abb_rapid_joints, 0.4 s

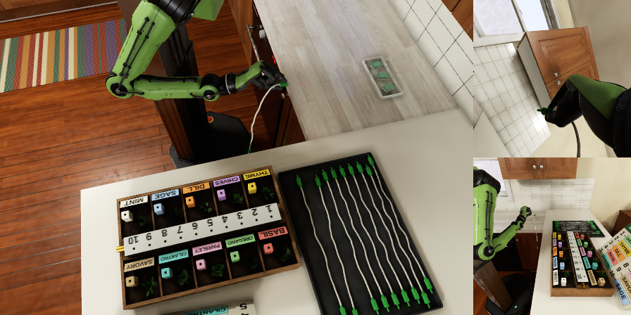R joints -41 18 137 12 -15, 374 -160 1169, 96 -4 -29, 27 48 84, 1, tips 15 35 124, 16 57 126, 7 45 63, -10 43 55. Torso joints 875. Base. Camera 435 -789 1934, -14 41 -90, 96 28 -2
MoveAbsJ [-40.8,17.6,136.6,11.6,-15.0], vmax, fine, tool0;
g_MoveTo 1.3;
Set_thumb [14.8,34.7,124.3];
Set_index [15.9,56.9,125.6];
Set_middle [6.7,45.1,62.8];
Set_ring [-10.0,42.9,55.5];
Set_torso [874.8];
Set_base [0.0,0.0,0.0];

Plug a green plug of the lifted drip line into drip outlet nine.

g_MoveTo 0.0;
Set_thumb [16.8,52.7,118.3];
Set_index [19.2,38.5,118.4];
Set_middle [6.7,45.1,62.6];
Set_ring [-9.9,42.1,56.0];
Set_base [0.0,0.0,-7.8];
